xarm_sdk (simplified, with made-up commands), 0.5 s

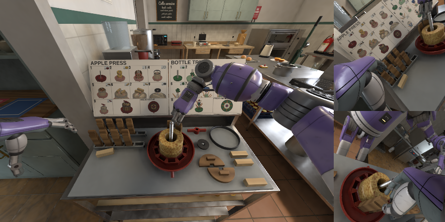R 483 -148 184, 20 18 -96, -67 74 0, 22, tips 15 28 124, 24 65 125, 6 65 125, -10 41 61. L 393 274 230, 0 0 -100, -87 49 0, 96, tips 15 24 116, 21 -118 116, 4 -118 118, -13 -119 114. Base. Head -12 38. Camera 137 -18 518, 77 -16 -61, -21 -98 0
right.set_servo_cartesian([483.3, -147.8, 183.9, 179.7, 15.5, -138.2])
right.set_gripper_position(191)
right.move_thumb(14.7, 28.4, 124.0)
right.move_index(23.8, 64.9, 125.2)
right.move_middle(6.4, 65.0, 124.9)
right.move_ring(-10.0, 40.9, 60.7)
left.set_servo_cartesian([392.6, 273.7, 229.8, 179.8, 0.0, -119.6])
left.set_gripper_position(850)
left.move_thumb(15.4, 24.1, 115.9)
left.move_index(20.9, -118.0, 116.5)
left.move_middle(4.0, -118.1, 117.7)
left.move_ring(-12.6, -119.2, 114.5)
base.move(0.0, 0.0, 0.0)
head.move(-12.0, 37.9)

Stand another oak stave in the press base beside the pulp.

right.set_servo_cartesian([507.0, -86.0, 228.9, 179.8, 10.3, -183.9])
right.set_gripper_position(204)
right.move_thumb(14.8, 27.2, 123.8)
right.move_index(23.8, 64.8, 125.2)
right.move_ring(-10.0, 39.9, 65.8)
left.set_servo_cartesian([392.5, 273.7, 229.8, 179.8, 0.0, -119.6])
left.move_thumb(14.7, 24.3, 116.3)
left.move_index(21.0, -117.8, 116.5)
left.move_middle(3.3, -118.2, 117.5)
left.move_ring(-12.9, -119.4, 114.5)
base.move(-0.1, -0.1, 0.0)
head.move(-11.9, 38.0)
